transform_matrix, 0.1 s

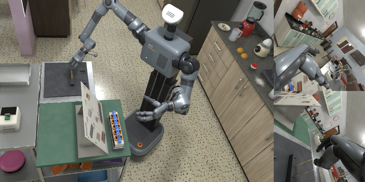R 445 -490 1040, 50 -22 -84, 83 41 38, 12, tips 17 26 123, 25 66 125, 6 43 75, -13 40 67. L 555 217 1363, 34 -93 -16, -92 -36 14, 96, tips 17 13 122, 29 -106 123, 6 -107 125, -18 -107 121. Base. Camera 1258 572 2351, -58 -33 -75, -65 74 17
right matrix: -0.255 0.829 0.498 0.445 0.886 0.406 -0.223 -0.490 -0.387 0.385 -0.838 1.040; gripper: 0.012; thumb: 0.017 0.026 0.123; index: 0.025 0.066 0.125; middle: 0.006 0.043 0.075; ring: -0.013 0.040 0.067
left matrix: 0.186 -0.921 0.342 0.555 -0.098 -0.363 -0.927 0.217 0.978 0.139 -0.157 1.363; gripper: 0.096; thumb: 0.017 0.013 0.122; index: 0.029 -0.106 0.123; middle: 0.006 -0.107 0.125; ring: -0.018 -0.107 0.121
base: 0.000 0.000 0.000

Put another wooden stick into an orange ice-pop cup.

right matrix: -0.255 0.829 0.498 0.448 0.886 0.406 -0.223 -0.493 -0.387 0.384 -0.838 1.026; gripper: 0.008; thumb: 0.017 0.029 0.123; index: 0.025 0.062 0.125; middle: 0.006 0.044 0.074
left matrix: 0.186 -0.921 0.341 0.555 -0.098 -0.363 -0.927 0.217 0.978 0.139 -0.157 1.363
